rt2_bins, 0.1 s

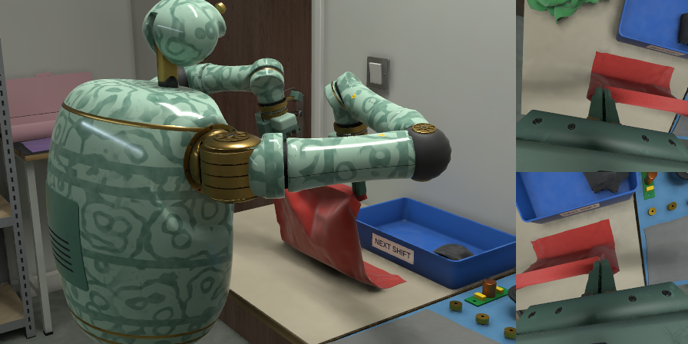R 460 -113 1031, 19 2 -98, 0 -100 -2, 2. L 458 161 1033, 22 -1 -98, -1 -100 1, 2. Base. Camera -488 -1200 1491, 52 81 -28, 84 -54 -2

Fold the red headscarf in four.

0 113 128 116 127 136 128 251 114 128 116 128 136 128 247 128 128 128
